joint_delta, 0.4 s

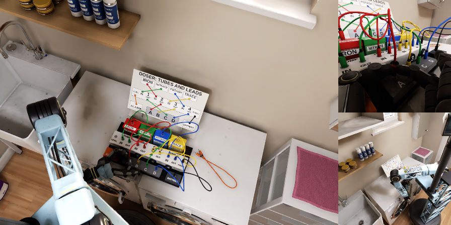R joints -67 89 5 114 92 -94 115, 415 241 65, 92 -39 -2, -39 -92 -4, 3, tips 0 -14 158, 30 95 177, 0 12 161, -30 95 177. Torso joints 756. Base. Camera 169 -161 1401, 39 28 -88, 64 -76 5

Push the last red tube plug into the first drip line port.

R499508502489500500496497t500515490i500500500m500476484r500500500 B500500500
